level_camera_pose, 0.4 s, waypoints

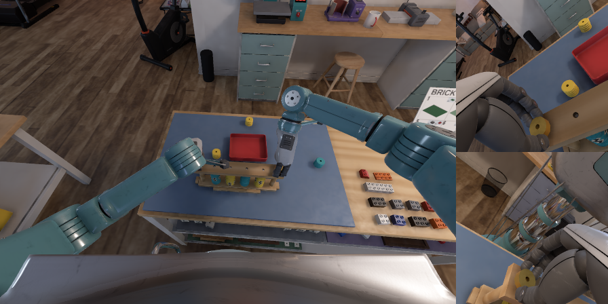R 168 533 296, -1 100 0, -32 0 -95, 18, tips 13 29 124, 24 63 125, 5 62 124. L -96 531 315, 0 100 -1, 19 -1 -98, 20, tips 14 -29 124, 23 -64 125, 6 -63 124. Base. Head 0 56. Camera 693, 0 83 56, 100 0 0
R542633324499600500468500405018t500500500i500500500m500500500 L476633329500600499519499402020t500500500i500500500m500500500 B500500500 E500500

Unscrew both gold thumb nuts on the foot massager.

R543633324500600500503500400020t500499499i500502500m500502500 L477633329500600500553500415022t500502500i500499500m500498500
